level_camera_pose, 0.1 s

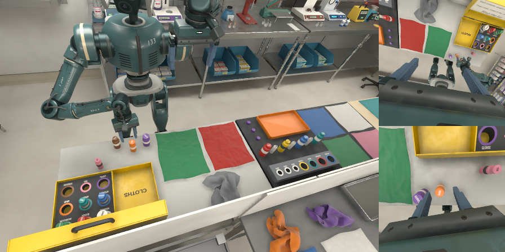R -196 820 560, 9 98 -18, -88 -1 -47, 54. L 48 342 521, 0 100 0, -95 0 -30, 110. Base. Camera 961, 10 77 63, 99 -13 0
R451705390509598482412499453054 L512585380500600500405500470110 B500500500

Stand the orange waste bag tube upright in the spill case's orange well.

R452711394509598483412499452054
